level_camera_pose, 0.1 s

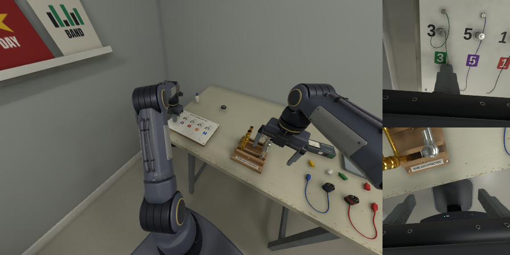R 292 400 288, 0 100 0, 73 0 -68, 110. L -106 561 652, -1 100 1, 83 1 -56, 0. Camera 1454, 0 69 72, 100 0 0
R573600322500600500573500432110 L474640413499600501583501444000

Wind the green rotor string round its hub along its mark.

L465640406499600500583501445003
